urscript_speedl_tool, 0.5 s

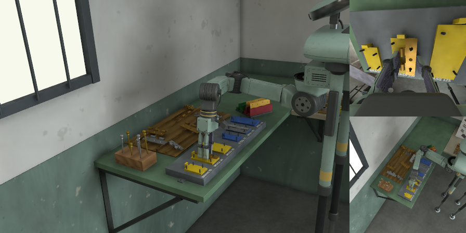R 82 714 1339, -9 98 -15, 56 17 81, 39. Base. Camera 768, -2 38 92, 100 6 0

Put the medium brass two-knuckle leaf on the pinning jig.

speedl(in_tool([0.000, 0.000, 0.001, 0.00, 0.00, 0.00]), a=5)
rq_move(140)
set_base([0.000, 0.000, 0.000])
